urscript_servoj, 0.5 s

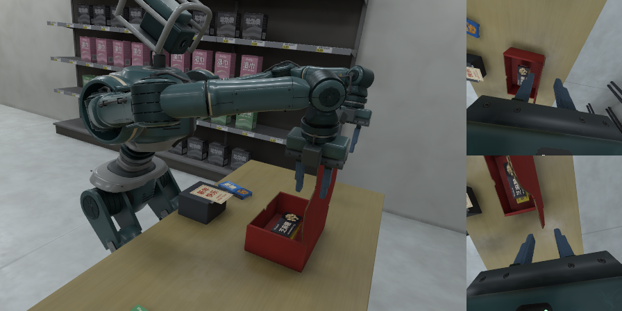R joints 107 27 -98 55 -67 93 -61, 594 -193 261, 0 20 -98, 100 0 1, 40. L joints 110 24 -104 54 -62 91 -61, 595 173 258, 0 -20 -98, 100 0 0, 40. Torso joints 315. Base. Camera 710 -808 534, -41 84 -34, 88 47 9
servoj([1.8738, 0.4783, -1.7033, 0.9606, -1.1780, 1.6317, -1.0723]) # right
rq_move(163) # right
servoj([1.9154, 0.4273, -1.8109, 0.9473, -1.0871, 1.5824, -1.0573]) # left
rq_move(161) # left
set_torso([0.315])
set_base([0.000, 0.000, 0.0000])

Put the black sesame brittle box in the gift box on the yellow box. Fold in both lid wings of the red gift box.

servoj([1.7987, 0.4600, -1.7165, 1.0163, -1.2102, 1.5393, -1.0308]) # right
servoj([1.8435, 0.4279, -1.8227, 1.0058, -1.1252, 1.4897, -1.0368]) # left
set_base([0.000, 0.000, -0.0001])
